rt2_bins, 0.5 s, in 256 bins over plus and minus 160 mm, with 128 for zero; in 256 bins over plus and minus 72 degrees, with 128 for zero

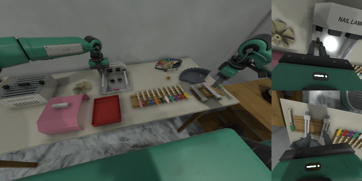R 393 -539 124, 5 -6 -100, -34 94 -7, 43. L 661 104 72, 1 0 -100, 1 -100 0, 16. Base. Head -12 49. Camera 131 -17 480, 64 -13 -75, -20 -98 0

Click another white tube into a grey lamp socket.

0 112 86 82 134 131 98 156 128 128 128 128 128 128 255 128 128 128 128 128
